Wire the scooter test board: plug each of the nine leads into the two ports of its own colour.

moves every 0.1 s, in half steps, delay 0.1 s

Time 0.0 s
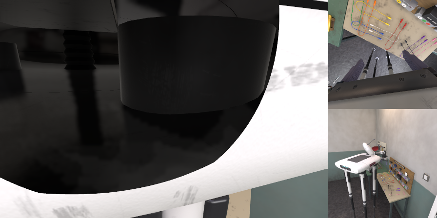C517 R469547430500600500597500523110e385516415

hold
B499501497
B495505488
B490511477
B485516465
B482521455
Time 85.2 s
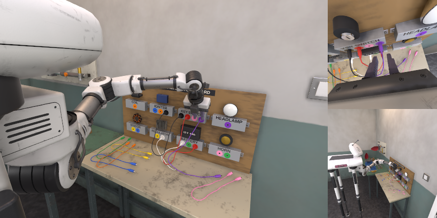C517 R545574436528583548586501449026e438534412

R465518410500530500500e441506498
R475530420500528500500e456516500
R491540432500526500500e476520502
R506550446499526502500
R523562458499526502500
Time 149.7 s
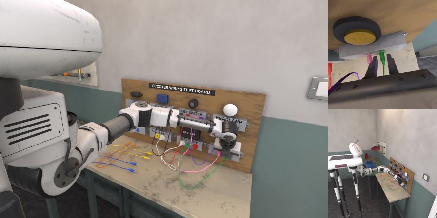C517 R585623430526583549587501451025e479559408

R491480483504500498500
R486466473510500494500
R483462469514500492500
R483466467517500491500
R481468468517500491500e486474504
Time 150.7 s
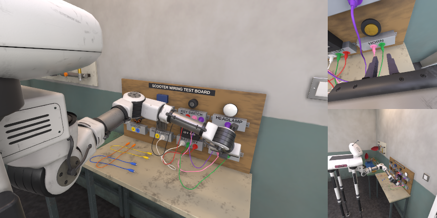C517 R576607414538564567587500451025e472549410

R468464444e498472496
R457460442499500502500e490466497
R447468460493500505500e473472503
R439482485486500508500
R429496514482498510500
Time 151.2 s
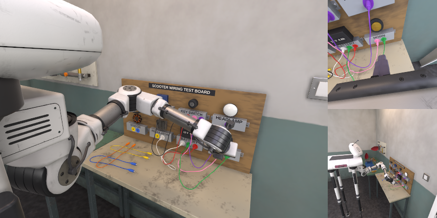C517 R563597402537565567587500451000e465542411

R421506535480498511500e413498518
R414512547479498513500e398500516
R411512552477498512500e394502510
R409514553477498512500e393508505
R409514553482500510500e394510498
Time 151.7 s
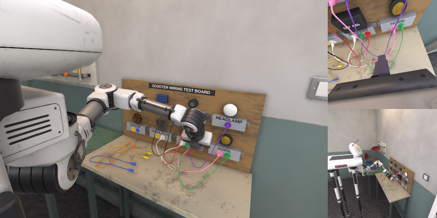C517 R542599413529579554588500453000e444542414

R409514553e397510490
R409512553497498501500e399506483
R407512552e399508475
R409512553500498500500e397508470
R409512553e403508464
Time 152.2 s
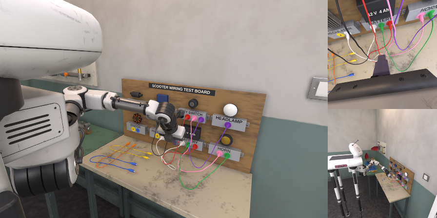C517 R517603427526583550589500454000e415544411

R409512553502498501500e408508460
R407512552e417512456
R409512553500498500500e419512452
R409512553e425510449
R411512557500498500500e438508452
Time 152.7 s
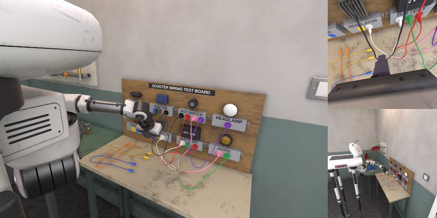C517 R492606442525583550589500455000e390547399

R415510562e445512456
R418510568500498500500e455514462
R426510575e470512473
R433510579501498498500e482510483
R439510580e492512493
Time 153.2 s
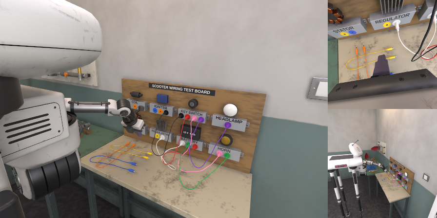C517 R469609463525582551590500456000e376551387

R446514577502498501500e499518502
R453522572502498501500e505522507
R463534564501498498500e507524509
R473548554501498498500e512528514
R484560544
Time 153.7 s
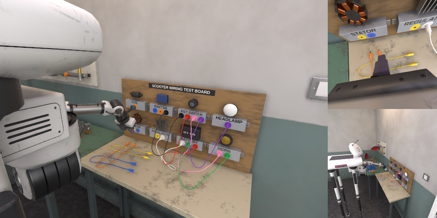C517 R458616480524582551590500457000e376556388

R493574535
R501576526502498501500
R503560515e513532510
R503536506e509514508
R501518503
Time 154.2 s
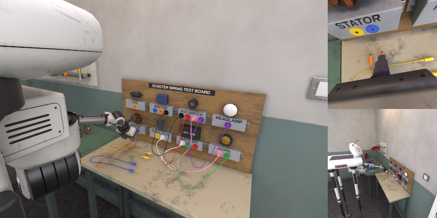C517 R457634487524582552591501458000e380566392

R501508503
hold
hold
hold
R499510502498500499526
R500522504499500497500
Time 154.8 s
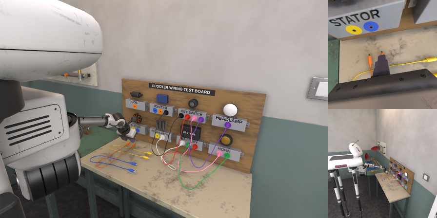C517 R457636487524582552591501458000e381567393

R501532505501498498500
R501534505
R501526503
R501516503
hold
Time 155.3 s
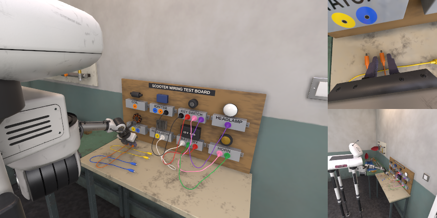C517 R457643489524582552591500459026e382573393

R500502500
R500500500500500500474
hold
R500500500
hold
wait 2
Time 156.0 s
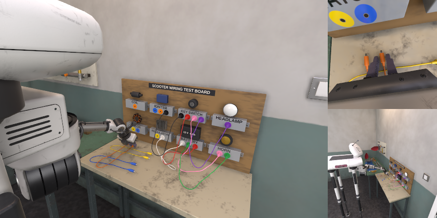C517 R457644489524582552591500458012e382573393

hold
hold
R494486487
R486466473e474474480
R479438457e461458468
R476416446e454444459
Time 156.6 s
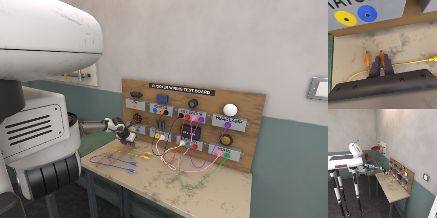C517 R456640486524582552591500459011e380571391

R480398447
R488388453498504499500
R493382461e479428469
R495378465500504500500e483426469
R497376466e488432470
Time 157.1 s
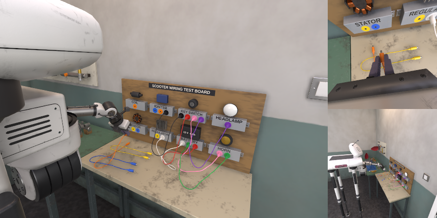C517 R451612474525582552591499458011e370554381

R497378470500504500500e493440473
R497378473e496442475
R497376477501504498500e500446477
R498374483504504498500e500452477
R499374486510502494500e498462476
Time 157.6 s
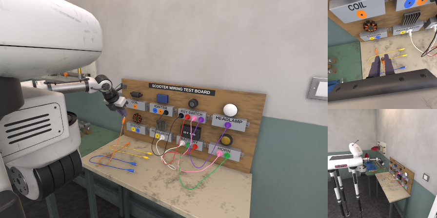C517 R449575466527581552589500455002e368535372

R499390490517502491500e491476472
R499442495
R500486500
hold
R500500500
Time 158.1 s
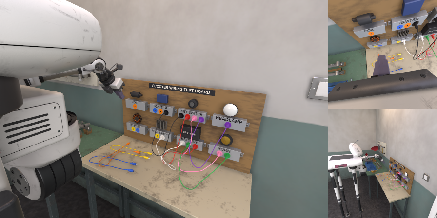C517 R449557464531575558589500454000e367532368

hold
R500504500500502500500
R503520499499512502500
R504540498499524502500
R504564498498534503500e486560508
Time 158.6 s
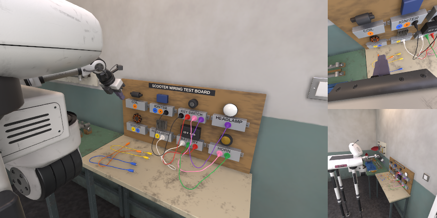C517 R449560464534576556586500449000e365536369

R505584499496542502500e488572512
R508596498496546502500e490582513
R507600495498548503500e497586517
R507598495498552503500e503582518
R507598495498552503500e512572523
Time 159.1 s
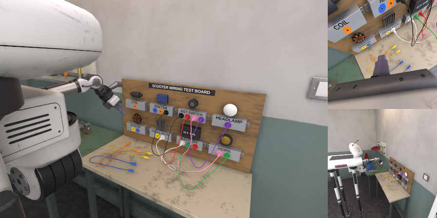C517 R451581463549578539562500421000e364553372

R508598498497552505500e519564527
R512598503498552503500e528560535
R517596510500552504500
R523594516500550504500
R528590523500546504500
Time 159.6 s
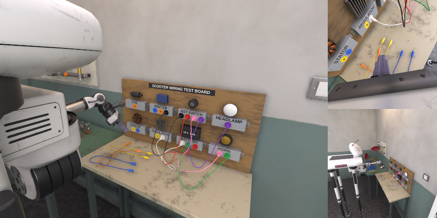C517 R454608462559580510517500401000e370571381

R534584529501542505500e565528559
R536578533502530504500e564522554
R535570535502518501500e558520543
R528554528502510501500
R518534517
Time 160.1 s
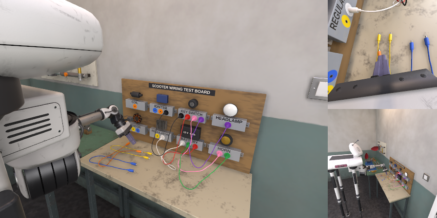C517 R464631470556582490483499401000e387580396

R508516510
R503506506
R501502503500500500500
hold
hold
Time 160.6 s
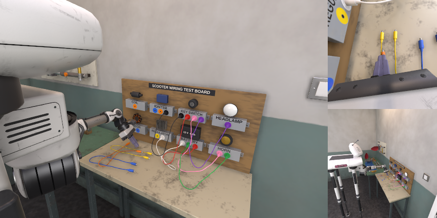C517 R466637472555583489481499402000e392582398

R492508502500502500510
R484518504500504500500
R484526504500506500500
R489530503500506500500
R495526501
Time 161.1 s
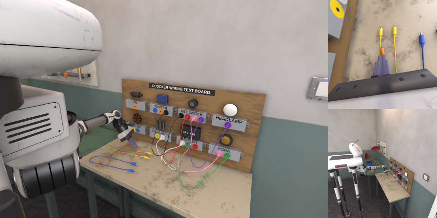C517 R464640473555582487478499402001e392584398

R497518501500500500516
R497510501500500500500
hold
R500502500
hold
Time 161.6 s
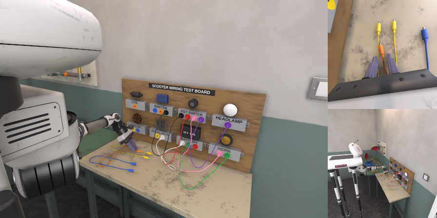C517 R463644473555582486477499403026e394586398

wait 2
R503502499
R508502498499500502497
R514502496
R516502496
R519502495e502496504
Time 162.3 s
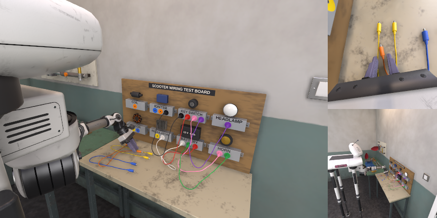C517 R465644473554583486477499403023e394586399

R520504493e502496504
R516504496
R509502496
hold
hold
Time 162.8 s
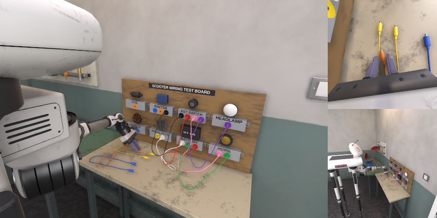C517 R468644472554583486477499403023e395585399

hold
R503504499
R504502498
R506502494500496500500
R506502494500496500477
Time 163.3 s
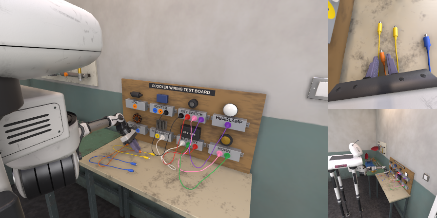C517 R468644472555583487477499403023e394585399

hold
R503502499498500499500
hold
hold
hold
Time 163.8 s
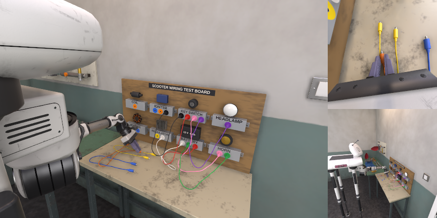C517 R469644471555582487479499402012e394586399

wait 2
R494484490
R487462479
R478432471500496500500e457470479
R472410465500492500500e445460470
R470398473500480500500e443454467
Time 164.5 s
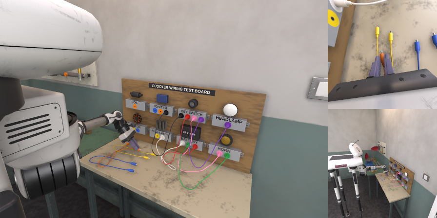C517 R465633466555583489481499402011e385580394

R472396484500470500500e447452464
R473396491498464499500e455452467
R473394495498464499500e461448468
R474394496500464500500e466442471
R477394496500464500500e471438471
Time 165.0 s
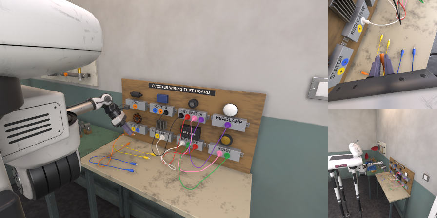C517 R458607463557582504508500400011e374569386

R479394497500464500500e477436472
R480392498500464500500e484432477
R483394497500464500500e488430477
R485392498501462498500e493428477
R488392500506462490500e487444467
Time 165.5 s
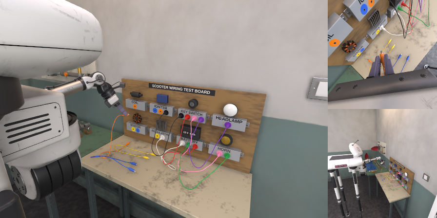C517 R452575463551582526545500411011e368547378

R490390501514464480500e482460459
R491390499519464476500e481466457
R494390499520464477500e484464456
R497390501522464478500e489456456
R499392502524464479500e493452457
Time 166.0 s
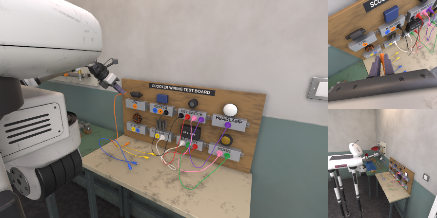C517 R449547463551569551571501429011e364538368

R499390502526464480500e498448460
R497388501527468481500e503450463
R498382499529482482500e502466473
R498376499532494481500e499486486
R498372499532500481500e500494493
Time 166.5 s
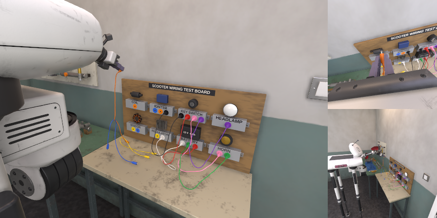C517 R449516463543544579588500452011e364526358

R498374499533500483500e503494499
R500374500533500483500e507492504
R501380498531500483500
R498400499524500486500e509508528
R498426499517500491500e509512533
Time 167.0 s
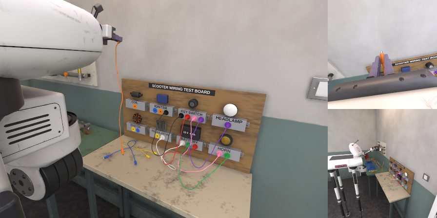C517 R448482463547512587588500452011e366523359

R497460501510500494500
hold
hold
hold
hold
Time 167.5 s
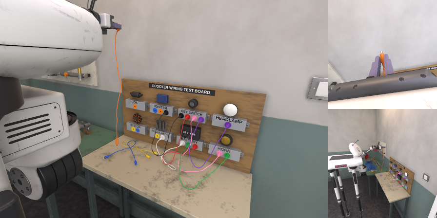C517 R448472463547502588588500453011e367525363

hold
hold
hold
hold
hold
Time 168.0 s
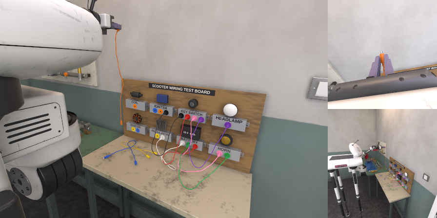C517 R448472463547502588588500453011e367525363

hold
hold
hold
hold
hold
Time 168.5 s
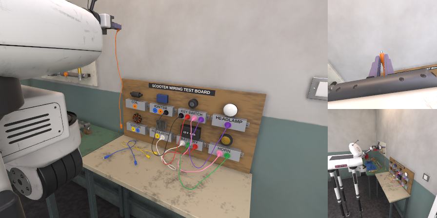C517 R448472463547502588588500453011e367525363

hold
hold
hold
hold
hold
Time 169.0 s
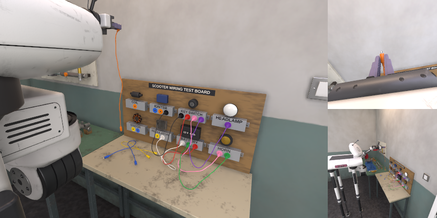C517 R448472463547502588588500453011e367525363

hold
hold
hold
hold
hold
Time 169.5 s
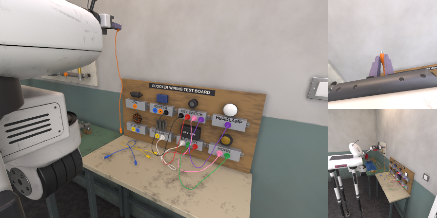C517 R448472463547502588588500453011e367525363

hold
hold
hold
hold
hold
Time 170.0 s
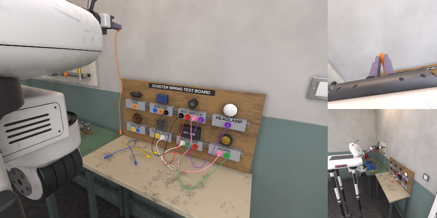C517 R448472463547502588588500453011e367525363

hold
hold
hold
hold
hold
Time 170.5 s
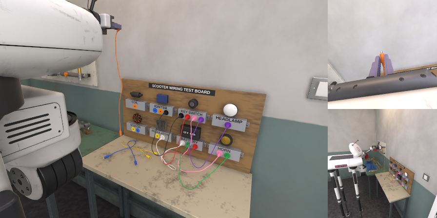C517 R448472463547502588588500453011e367525363

hold
hold
hold
hold
hold
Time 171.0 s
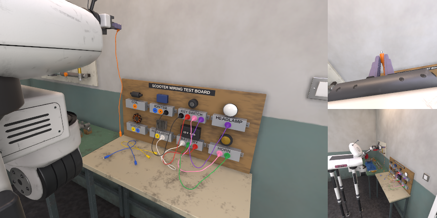C517 R448472463547502588588500453011e367525363

hold
hold
hold
hold
hold
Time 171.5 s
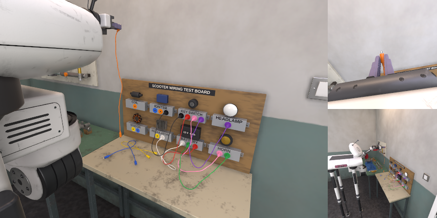C517 R448472463547502588588500453011e367525363

hold
hold
R515506490499500502500
R532514477496500502500
R552520463495500501500e505494503
